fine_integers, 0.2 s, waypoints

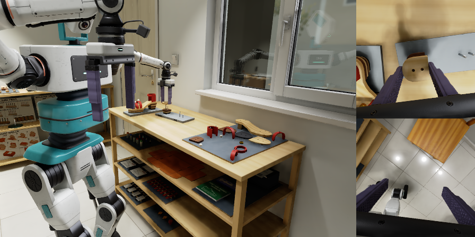R 459 -277 319, 0 0 -100, 0 -100 0, 128. L 119 770 104, 0 0 -100, 93 -36 0, 59. Base. Camera 837 -778 472, -36 89 -28, 93 38 1
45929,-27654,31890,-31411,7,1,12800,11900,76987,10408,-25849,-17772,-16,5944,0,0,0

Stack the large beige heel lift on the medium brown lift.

45928,-27654,31890,-31412,6,1,12800,11949,77074,9708,-25926,-17659,-16,4944,2,2,0
